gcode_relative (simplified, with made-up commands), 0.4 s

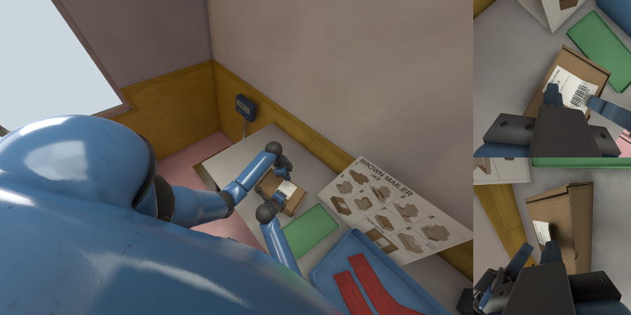R 458 -3 100, 75 -14 -64, -63 11 -77, 0. L 556 4 118, 9 -49 -87, -98 -18 0, 0. Base. Camera 92 37 856, 49 29 -82, 51 -86 0

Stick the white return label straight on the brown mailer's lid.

T1 G91 G1 X-1.4 Y0.5 Z0.2 A0.0 B0.0 C0.0 S0.0
T2 G91 G1 X-4.1 Y-17.6 Z-33.4 A0.1 B0.0 C-3.8 S0.3
